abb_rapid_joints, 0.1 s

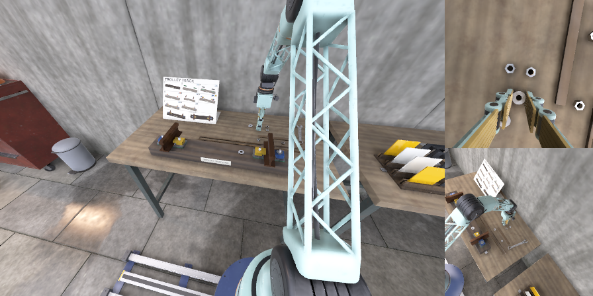R joints 25 42 90 0 48 -84, 797 -353 25, 0 0 -100, -86 51 0, 28. Torso joints 10. Base. Head -20 42. Camera 59 182 597, 70 -25 -66, -34 -94 0
MoveAbsJ [24.7,41.6,90.3,0.0,48.2,-84.0], vmax, fine, tool0;
g_MoveTo 27.6;
Set_torso [10.4];
Set_base [0.0,0.0,0.0];
Set_head [-19.7,41.7];

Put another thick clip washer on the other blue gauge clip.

MoveAbsJ [24.6,41.3,90.2,0.0,48.6,-83.9], vmax, fine, tool0;
g_MoveTo 0.0;
Set_base [-0.1,-0.1,0.0];
